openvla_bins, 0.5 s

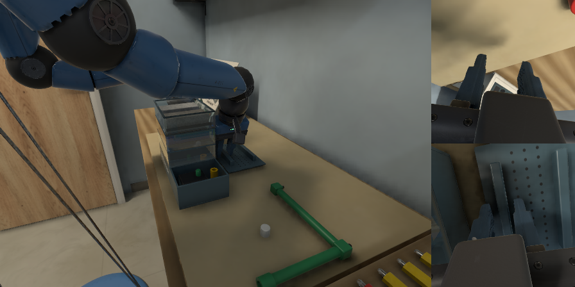R 25 21 655, -11 71 70, 93 -17 32, 28. L -102 -99 824, 19 65 73, -92 -15 37, 42. Base. Camera 347, -2 -91 -42

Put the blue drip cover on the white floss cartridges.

128 130 129 128 128 128 0 128 128 128 128 128 128 114 128 128 128
